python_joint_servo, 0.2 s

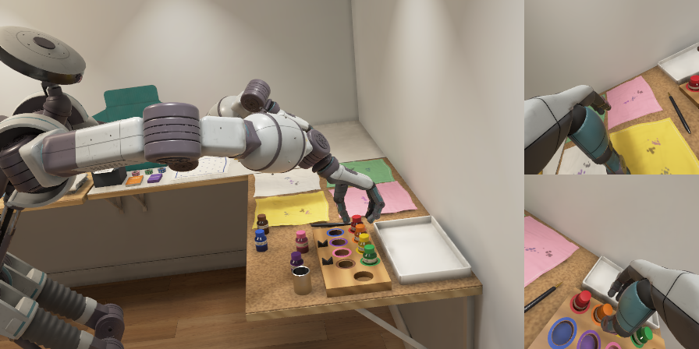R joints -41 137 54 87 66 -47 71, 911 -307 101, 1 1 -100, 98 -22 1, 43, tips 21 26 154, 30 89 155, 5 90 154. L joints 90 20 -43 96 29 -98 42, 854 47 187, 0 0 -100, -100 0 0, 119, tips 22 14 152, 30 -130 154, 6 -130 154. Torso joints 375. Base. Camera 414 -1594 759, 17 92 -34, 97 -23 -13
right.servo_j([-0.721, 2.384, 0.938, 1.516, 1.160, -0.825, 1.239])
right.gripper.move(0.043)
right.move_thumb(0.021, 0.026, 0.154)
right.move_index(0.030, 0.089, 0.155)
right.move_middle(0.005, 0.090, 0.154)
left.servo_j([1.572, 0.350, -0.744, 1.672, 0.511, -1.713, 0.740])
left.gripper.move(0.119)
left.move_thumb(0.022, 0.014, 0.152)
left.move_index(0.030, -0.130, 0.154)
left.move_middle(0.006, -0.130, 0.154)
torso.move(0.375)
base.move(0.000, 0.000, 0.000)

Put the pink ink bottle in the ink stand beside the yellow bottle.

right.servo_j([-0.676, 2.352, 0.930, 1.610, 1.137, -0.866, 1.285])
